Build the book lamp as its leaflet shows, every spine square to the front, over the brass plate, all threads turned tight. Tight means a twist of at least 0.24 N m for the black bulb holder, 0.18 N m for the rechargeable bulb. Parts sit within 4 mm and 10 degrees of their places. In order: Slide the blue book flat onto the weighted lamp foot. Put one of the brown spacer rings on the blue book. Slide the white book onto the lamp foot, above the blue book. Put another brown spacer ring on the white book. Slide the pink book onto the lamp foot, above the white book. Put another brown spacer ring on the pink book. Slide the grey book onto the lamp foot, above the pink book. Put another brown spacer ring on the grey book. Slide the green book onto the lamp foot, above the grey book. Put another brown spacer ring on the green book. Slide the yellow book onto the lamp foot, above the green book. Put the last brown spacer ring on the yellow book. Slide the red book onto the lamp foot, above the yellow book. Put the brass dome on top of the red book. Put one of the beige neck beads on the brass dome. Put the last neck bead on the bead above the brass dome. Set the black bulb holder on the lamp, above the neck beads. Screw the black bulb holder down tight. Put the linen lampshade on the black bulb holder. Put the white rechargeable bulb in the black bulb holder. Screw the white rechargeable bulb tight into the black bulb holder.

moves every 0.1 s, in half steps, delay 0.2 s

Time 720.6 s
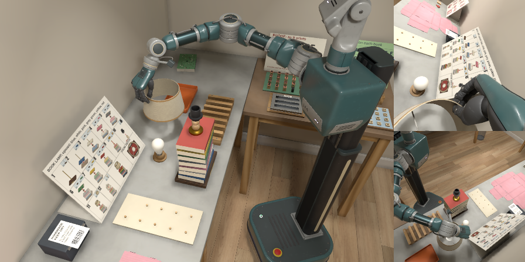C544 R442700511503600503433504425000t515539624i523551625m505551624r490542556l478541551e532646558

R525402447502494499500e495454480
R528406441502494499500
R533408436502494499500
R536412435501494497500
R540416433501494497500
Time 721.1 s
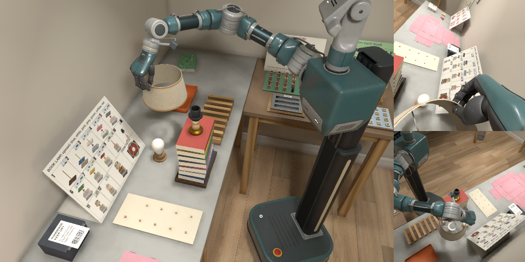C544 R449672496504600504438506422000t515539624i523551625m505551624r490542556l478541551e532633554

R544422428502494499500e495460471
R549428424502492499500e498456470
R554434421504492498500
R558442419502492499500
R560452416501492497500
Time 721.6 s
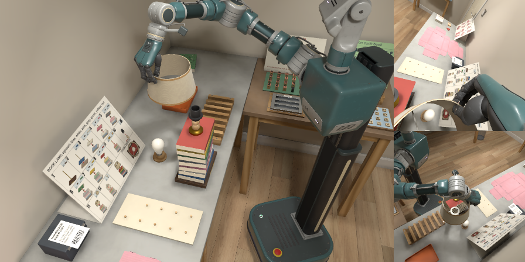C544 R460653478505600506443508418000t515539624i523551625m505551624r490542556l478541551e531622546

R564464414501492497500e496470466
R568472412502492499500e498468465
R569488416502490499500e497476468
R564500423502488499500t504532483i496484492r500501499e494484470
R551516441502488499500
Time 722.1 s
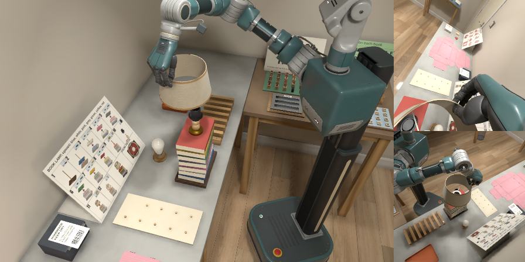C544 R475644458505600507449509415000t515539624i523551625m505551624r490542556l478541551e531615540

R537522459502490499500
R520518478501494497500
Ri493487493m500485491
R504500498
hold
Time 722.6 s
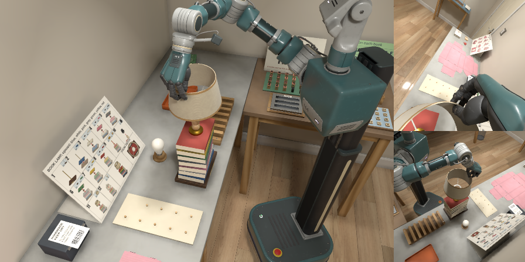C544 R484648446506599509456511411000t515539624i527549624m505552625r490543556l478541551e530614535

R503502496
R500516491506500499500
R497532486513500498500
R498540483516498496500
R498538483513500495500
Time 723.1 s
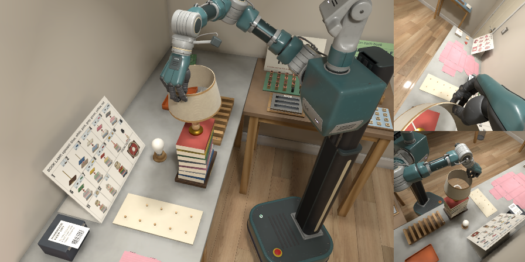C544 R484651445507599513456515411000t515539624i527549624m506552625r490543556l478541551e528614532

R500528491508500498500
R503516496i493486493
R506508504e502500504
R507504505e503498505
R507500505
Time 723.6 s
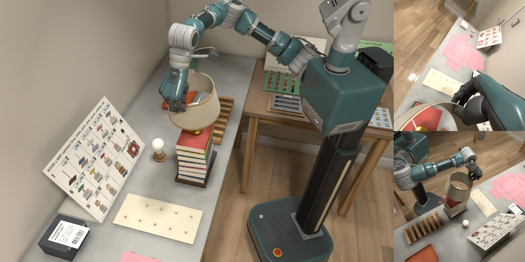C544 R483658443508598519457521412000t515539624i523550624m506551624r490543556l478541551e526615528

R506500504m499487493
R505500502498500501500
R505502502496500502500
R505502502495500503500
R504502504495500503500
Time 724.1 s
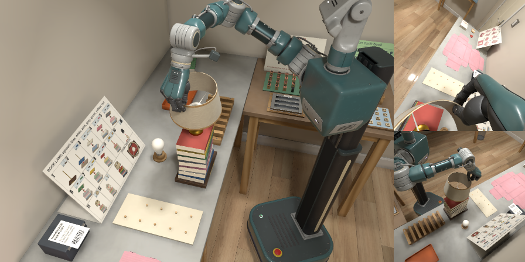C544 R484659445507598518457519412000t515539624i520550624m509551624r490543556l478541551e527615531

R505502502496500502500
hold
hold
hold
R504500503496500502500
R505502506491500505500
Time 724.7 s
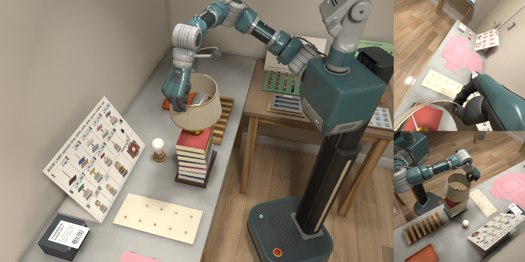C544 R484659446506599515457516411000t515539624i520550624m509551624r490543556l478541551e528616533

R509504509488500506500
R509504509488500506500
R508506507491500505500i499485493m496486492
R506510504493500504500
hold
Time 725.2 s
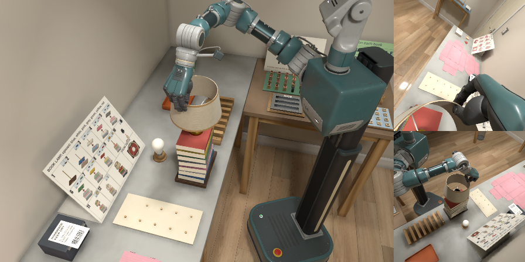C544 R485660447502600506456506410000t515539624i520550624m508551624r490543556l478541551e529619541

hold
hold
Rt502517493i499492496m499492496
R504498498t500501500i500499500m500499500
Rt500499500i500501500m500501500
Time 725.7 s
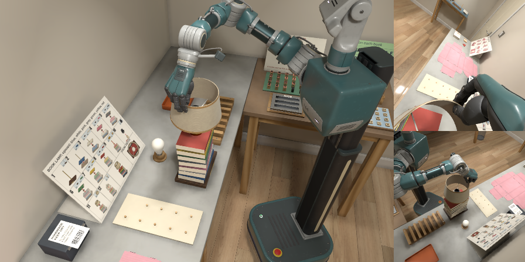C544 R485662448500600504456504410000t515539624i521551625m507551625r490543556l478541551e530620542

R504498498t500499500i500502500m500502500
R504498498t500499500i500502500m500502500
Rt500499499i500503500m500503500
Rt500492499i500509500m500511499r500498504l500500502
Rt500491500i501511500m499511500r500499503l500499503
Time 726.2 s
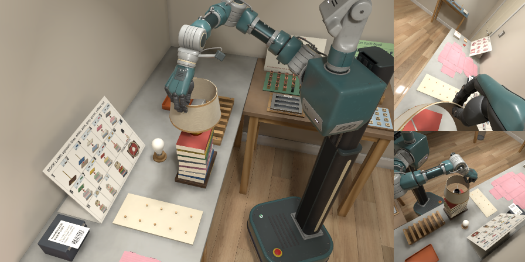C544 R485661448501600504456504410003t514536624i522554625m508554625r490543556l478541551e530620542

Rr500498506l501498506
R502496499t501498501i502504501r500500504l500499504
R502488499t501495500i501507500m500506500r500500503l500500503
R504474498t500490500i501512500m500512500r500500502l500500502
R504454498t500485500i500516500m500516500r500500502e505482493
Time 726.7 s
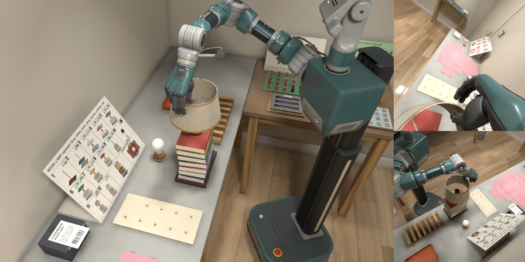C544 R485660448501600504456504410025t515526624i523566625m507567625r490541562l478540557e530620542

R500434500500496500500t500483500i500517500m500517500r500500502l501500502e508476489
R491416509501488502500r500500502
R478410522499480503500l501500501
R456428542499474503500r500499501
R440460559499470503500
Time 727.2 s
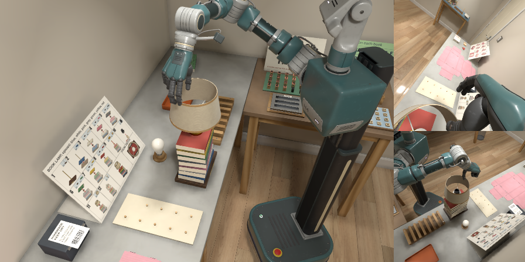C544 R483643450499600504463503407066t515507624i524587625m507588625r490541565l479540559e531615539

R432504566501470502500e482528496
R436542564500474500500e482536500
R447568556500478500500
R457582548500480500500
R465590542500482500500
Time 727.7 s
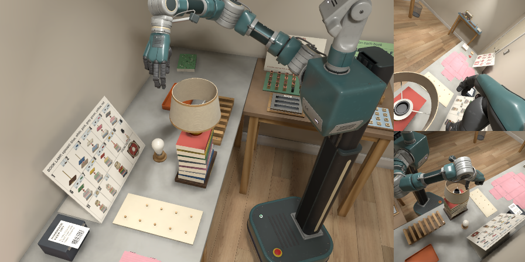C544 R466646466498600502487502401067t515506624i524588625m507588625r490540566l479539559e527623539

R470596538500484500500e487548509
R473598531500486500500
R478600527500486500500
R481604525499486498500
R484604522499486498500e488550495
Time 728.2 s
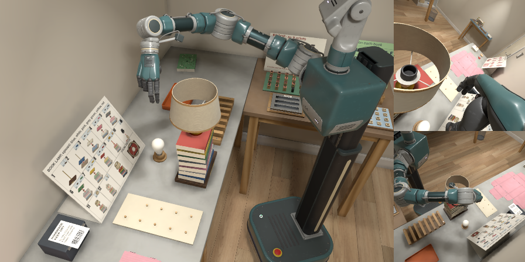C544 R458671476498600502502502400067t515506624i524588625m507588625r490540566l479539559e523636541

R487604518500488500500e490548494
R490604516500488500500e487548488
R492606515499488498500e487550482
R493606513499488498500
R496600506499488498500
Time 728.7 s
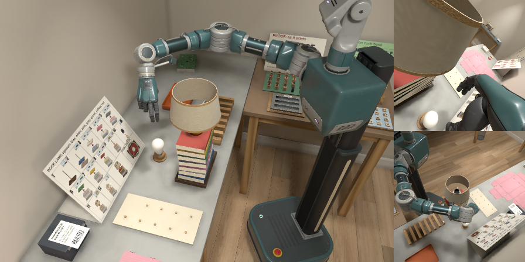C544 R454699481500600501513501401067t515506624i524588625m507588625r490540566l479539559e521649540

R500592504499488498500
R501574502500490500500
R503556501500492500500
R502528499
R504508498
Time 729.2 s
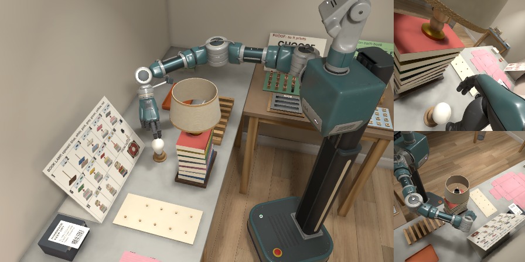C544 R452721483501600500523500403067t515506624i524588625m507588625r490540566l479539559e518661534

hold
R504498500
hold
hold
R502520499
R503542501e496518484
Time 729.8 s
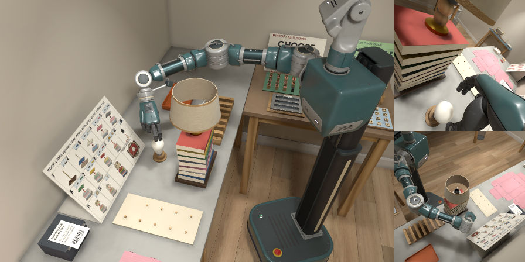C544 R452723483501600500523500403067t515506624i524588625m507588625r490540566l479539559e518662534

R503552501
R503546501
R504542500
R504536500
R504530498
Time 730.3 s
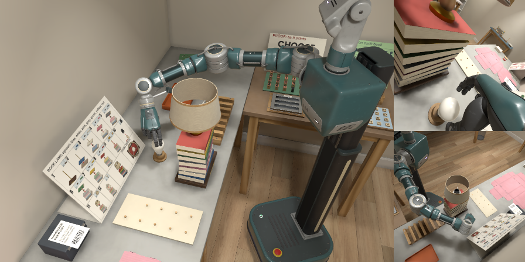C544 R452733483501600500523500403067t515506624i524588625m507588625r490540566l479539559e518667530

R504526498
R504516498
hold
hold
hold
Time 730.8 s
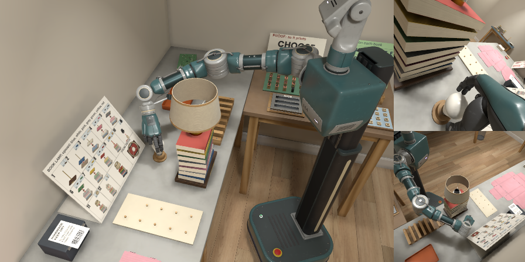C544 R452740483501600500523500403067t515506624i524588625m507588625r490540566l479539559e518671528

hold
Rt500504500i500497500m500497500
R504500498t500506500i500495500m500495500
Rt500506500i500495500
R504500498t500505500i500495500m500495500
Rt500504500i500495500m500495500
Rt500504500i500495500m500495500
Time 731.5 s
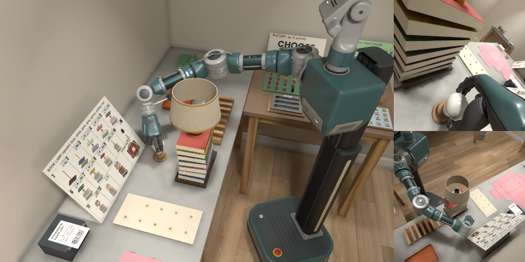C544 R452740483501600500523500403055t515512624i523582625m507582625r490540566l479539559e518671528

Rt500499500i501500500m500495500
Rt500507500i500497500m500498500
Rt501516498i499494499m499495499r500500497l500500497
R504488500t501524496i499490499m499492498
R504474500t501521496m500491498r500500497
R504456498t501522496i499487498m500488497r500500497l501500498
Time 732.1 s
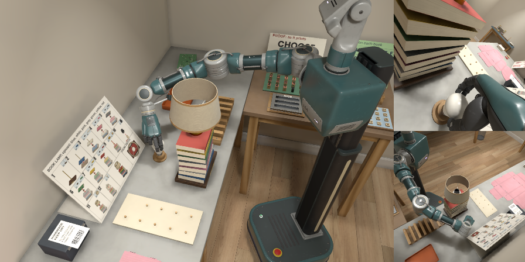C544 R452740483501600500523500403049t515515624i524579625m506579625r490540564l479540558e518671529

R503440496l501501498e500468509
R502418499500508500500r500500497l500501498e505456524
R501402502500518500500e506450535
R499394503500526500500r500501497l500500498e510446538
R497390504500528500500
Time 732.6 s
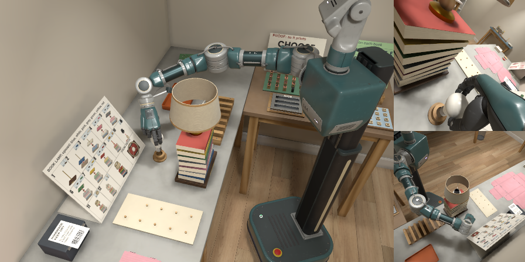C544 R452726484501600500520500402048t515515624i524578625m506579625r490540560l479540554e519661536

R497388504500530500500l500501498
R497390504500530500500r499501498l500501498
R499388503500530500500e515448521
R501388502500528500500e514446515
R505388502500528500500r500502499e516448514
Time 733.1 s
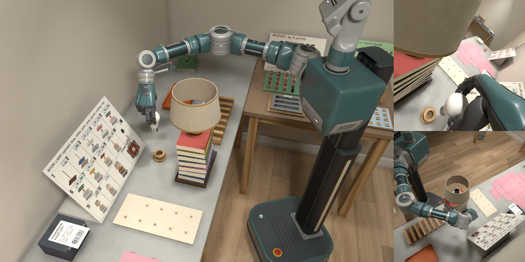C544 R451700485501600500496500400048t515515624i524578625m506579625r490541557l478541552e522650543

R509390500500528500500e514450511
R514390497500530500500
R520390495502530499500
R525390492503530501500
R530392489501530502500e521448505
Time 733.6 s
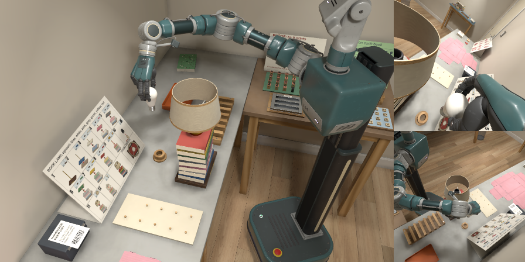C544 R452671485501600499470500405048t515515624i524578625m506579625r490543556l478541551e527636548

R538396486500530500500e525446505
R546400484500530500500e527448504
R555404477502532499500e529450503
R563412473502532499500e529452503
R572420466500534500500e531452504
